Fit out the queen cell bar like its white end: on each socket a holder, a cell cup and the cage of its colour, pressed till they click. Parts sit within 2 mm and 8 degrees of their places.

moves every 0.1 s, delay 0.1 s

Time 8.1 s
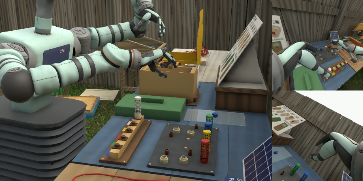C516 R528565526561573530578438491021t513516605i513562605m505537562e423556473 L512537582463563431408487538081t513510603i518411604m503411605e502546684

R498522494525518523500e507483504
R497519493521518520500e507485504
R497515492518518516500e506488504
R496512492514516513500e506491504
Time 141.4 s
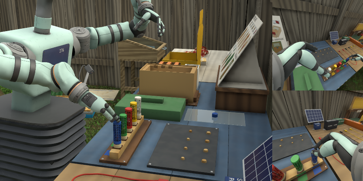C516 R485590488560573532548499412000t515530604i514548605m505537563e381539469 L512537582463563431408487538081t513510603i518411604m503411605e502546684

R500508501i499501500
R501504501t498501500i499500500m500500499
R501500501t498499500i499501500
R500497501t498495500i499505500
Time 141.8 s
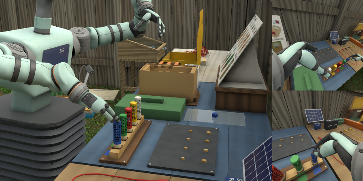C516 R486589488559574532548500412000t514530604i514548605m505537562e381539469 L512537582463563431408487538081t513510603i518411604m503411605e502546684

R500495501t498490501i499510501
Rt499489501i499511501m500500501
R498499502
R498506502
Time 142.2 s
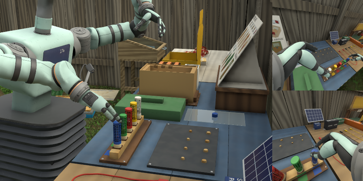C516 R486589488559574533548500412015t513520605i513559606m505537562e381538469 L512537582463563431408487538081t513510603i518411604m503411605e502546684

R499510501
R500509500
R499505500
hold
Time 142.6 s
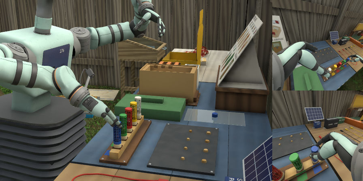C516 R486593488559574533548501412017t513518605i513560606m505537563e382540469 L512537581463563431408487538081t513510603i518411604m503411605e502546684

R499499501
hold
Rt500508500i500493500
hold
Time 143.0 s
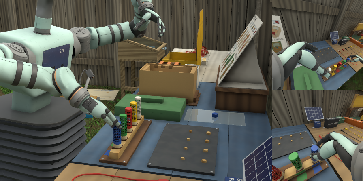C516 R486593488559574533548501412015t513520605i513559606m505537563e382540469 L512537582463563431408487538081t513510603i518411604m503411605e502546684

Rt500507499i500493499
Rt500503499
Rt500504499m500500499
Rm500500498
R499497501
R499496501m500500498
hold
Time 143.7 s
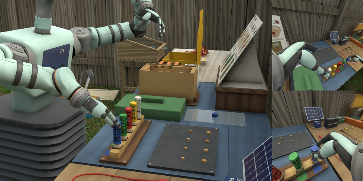C516 R486593488559574533548501412010t512523605i512555606m505537561e382540469 L512537582463563431408487538081t513510603i518411604m503411605e502546684

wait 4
Rt501502500i500498500
Rt501500500i500501500
Rt500499500
Rt500498500i500502500
Rt500498500i500502500
Rt500497500i500503500
Rt500496500i500504500m500500501
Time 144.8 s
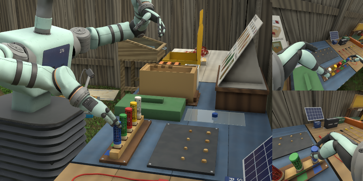C516 R486593488559574533548500412015t512520605i512558606m505537560e382540469 L512537582463563431408487538081t513510603i518411604m503411605e502546684

Rt501497499
Ri500501499m500500502
Rt501500499
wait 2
R499495500t500494500i500506500
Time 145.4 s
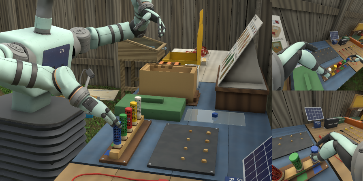C516 R486593488559574533548501412018t513518604i513560605m505537562e382540469 L512537582463563431408487538081t513510603i518411604m503411605e502546684

R499488500t500493500i500508500
R495479500
R487470500
R479465499
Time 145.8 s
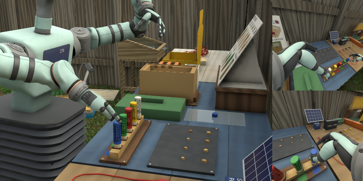C516 R483585487559574532548500412028t512511604i513568605m505537562e377536471 L512537581463563431408487538081t513510603i518411604m503411605e502546684

R475465498
R474469498
R476474498e472492514
R481480498
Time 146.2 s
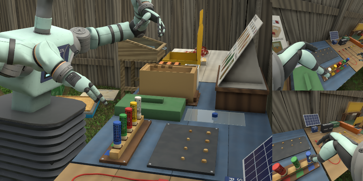C516 R473571486559574532548500412029t512511604i513568605m505537562e363530478 L512537582463563431408487538081t513510603i518411604m503411605e502546684

R487488498
R493495500
R497498501
hold
